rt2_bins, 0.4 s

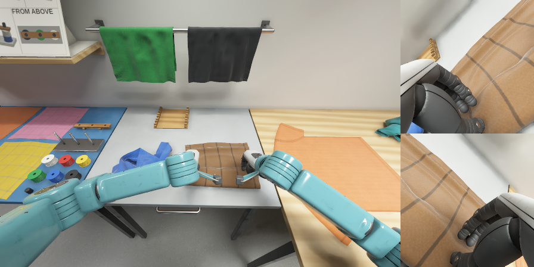R 480 -167 790, 2 0 -100, 100 -1 2, 20, tips 15 30 124, 21 64 125, 4 65 125. L 482 25 790, 2 0 -100, -100 1 -2, 19, tips 15 -30 124, 21 -64 125, 4 -65 125. Base. Head 0 45. Camera 180 0 1290, 71 0 -71, 0 -100 0

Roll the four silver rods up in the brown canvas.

0 115 128 128 128 128 128 224 129 134 127 128 123 127 128 125 127 116 128 128 128 128 128 199 128 128 128 128 128 128 128 128 128 128 128 128 128 128
